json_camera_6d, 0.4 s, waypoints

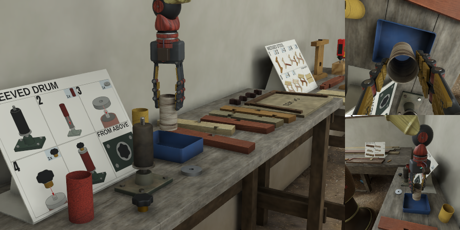R -13 -39 1419, 1 97 25, 96 6 -28, 52. Camera 475, -1 -97 -25
{"arm": {"position": [-0.013, -0.039, 1.419], "rotation": [0.290, -0.241, 0.926, 0.957, 0.061, -0.284], "gripper": 0.052}}

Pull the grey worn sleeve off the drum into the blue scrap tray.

{"arm": {"position": [-0.012, 0.007, 1.431], "rotation": [0.290, -0.241, 0.926, 0.957, 0.061, -0.284], "gripper": 0.049}}
